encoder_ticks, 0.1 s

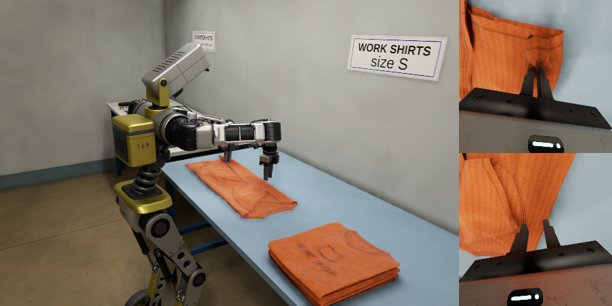R joints 92 29 -111 78 -84 71 -62, 517 -164 72, 0 0 -100, 94 34 0, 30. L joints 75 25 -89 53 83 -80 -69, 563 217 23, -5 0 -100, 99 -12 -5, 9. Torso joints 418. Base. Camera -541 -1208 724, 58 74 -34, 79 -61 2
3091,2382,791,2938,1089,2857,1338,30,2896,2338,1036,2654,2995,1141,1267,9,418,0,0,2048

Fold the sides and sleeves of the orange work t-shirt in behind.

3091,2382,791,2938,1089,2857,1338,30,2893,2336,1036,2650,2994,1143,1265,7,418,0,0,2048
